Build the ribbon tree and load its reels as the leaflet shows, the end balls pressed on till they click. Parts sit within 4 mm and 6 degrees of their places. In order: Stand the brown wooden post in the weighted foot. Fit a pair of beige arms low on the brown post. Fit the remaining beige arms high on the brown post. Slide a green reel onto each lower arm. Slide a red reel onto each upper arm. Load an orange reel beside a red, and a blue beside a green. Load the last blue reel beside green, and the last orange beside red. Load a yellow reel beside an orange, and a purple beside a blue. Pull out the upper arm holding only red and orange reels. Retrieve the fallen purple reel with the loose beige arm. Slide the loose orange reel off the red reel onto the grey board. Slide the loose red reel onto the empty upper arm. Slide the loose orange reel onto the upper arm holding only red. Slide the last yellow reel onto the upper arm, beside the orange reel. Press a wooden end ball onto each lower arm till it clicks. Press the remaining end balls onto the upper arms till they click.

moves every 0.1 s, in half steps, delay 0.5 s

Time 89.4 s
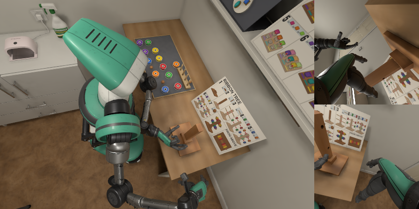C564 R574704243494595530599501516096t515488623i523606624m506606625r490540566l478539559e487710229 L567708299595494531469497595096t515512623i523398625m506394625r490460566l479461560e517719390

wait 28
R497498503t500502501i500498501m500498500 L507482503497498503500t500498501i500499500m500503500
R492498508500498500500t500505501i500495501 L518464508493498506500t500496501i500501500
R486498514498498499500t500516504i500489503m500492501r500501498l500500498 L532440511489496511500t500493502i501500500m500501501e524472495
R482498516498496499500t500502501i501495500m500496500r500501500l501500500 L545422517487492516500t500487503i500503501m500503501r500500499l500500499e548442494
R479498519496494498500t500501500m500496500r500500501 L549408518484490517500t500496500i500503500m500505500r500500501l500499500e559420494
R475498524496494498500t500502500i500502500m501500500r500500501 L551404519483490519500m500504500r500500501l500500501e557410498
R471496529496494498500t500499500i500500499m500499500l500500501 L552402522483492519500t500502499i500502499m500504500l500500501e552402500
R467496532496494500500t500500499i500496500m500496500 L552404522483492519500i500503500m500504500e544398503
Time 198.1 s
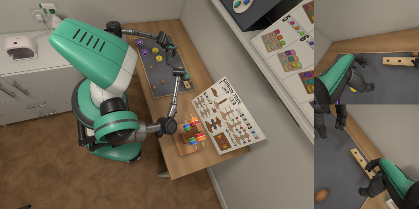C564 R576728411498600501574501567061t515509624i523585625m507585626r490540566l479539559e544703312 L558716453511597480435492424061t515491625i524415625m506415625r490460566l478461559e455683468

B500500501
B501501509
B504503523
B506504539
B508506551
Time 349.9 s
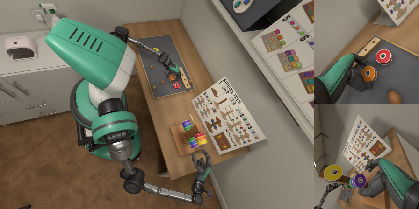C564 R592715275468496595592521532061t515509624i523585625m506585625r490540566l478539559e503717242 L566738425500600500401500489048t515485625i524422626m506422626r490458557l478458552e466688464

L502464496r500501504l501502503
L509458478500498500500r500502503l501503503
L519460454r500500502l500502503
L530470434r500500502
L533484427l500500502
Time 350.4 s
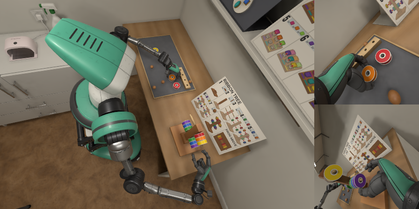C564 R592715275468496595592521533061t515509624i523585625m506585625r490540566l478539559e503717242 L566738425500600500400500490055t515488625i524418626m506418626r490460558l478459553e466688464

L525492439r500500502
L517494459
L508496482r500500502l500499501
Lr499499501
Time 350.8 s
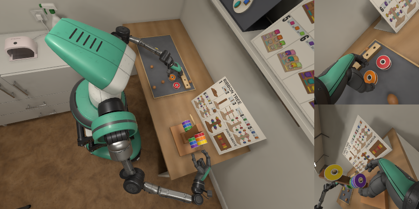C564 R592715275468496595592521532061t515509624i523585625m506585625r490540566l478539559e503717242 L568731420501600500401501489061t515491625i524416626m506415626r491461562l479462556e470687463

L498500499r499499501l500499501
hold
hold
hold
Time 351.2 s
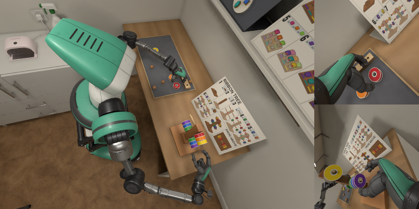C564 R592715275468496595592521533061t515509624i523585625m506585625r490540566l478539559e503717242 L574728407500600500401500489061t515492625i524416626m506415626r491461564l479462558e481690457

L500510500
L500524500
L500536500e496506500
L500542500501500498500t500498500i500502500m500503500
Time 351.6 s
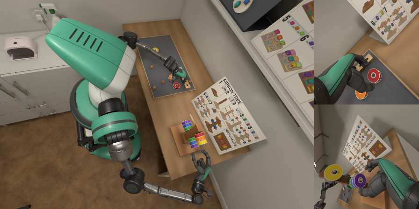C564 R592715275468496595592521533061t515509624i523585625m506585625r490540566l478539559e503717242 L574728406500600500401500489061t515492625i524416626m506415626r490460566l478461559e482690456

L500536500t500495500i500504500m500505500
L498526499i500504500m500505500
L500512500t500496500i500505500m500506500
Lt500496500i500505500m500506500
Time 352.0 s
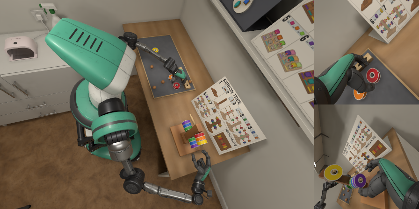C564 R592715275468496595592521532061t515509624i523585625m506585625r490540566l478539559e503717242 L574732406500600500401500489061t515492625i524416626m506415626r490460566l478461559e482691456

Lt500496500i500505500m500506500
Lt500501500i500506500m500500499
Lt501496500i499502500m500502499
L498496499t501490499i499503499m500504499r500500498l500500498
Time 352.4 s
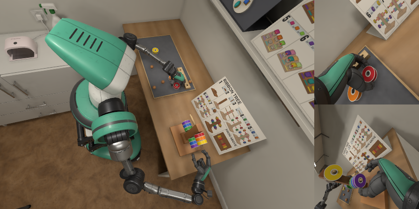C564 R592715275468496595592521532061t515509624i523585625m506585625r490540566l478539559e503717242 L574738406501600500401501489053t515487625i524420626m506420626r490460566l478461559e481693456

L498482499t501484498i499504499m500506499r500500497l501500497
L499464497497498501500t501486498i499505499
L500452485487496499500t501486498i499508499m500508498r500500497l501499497
L500450470477496497500r500500497
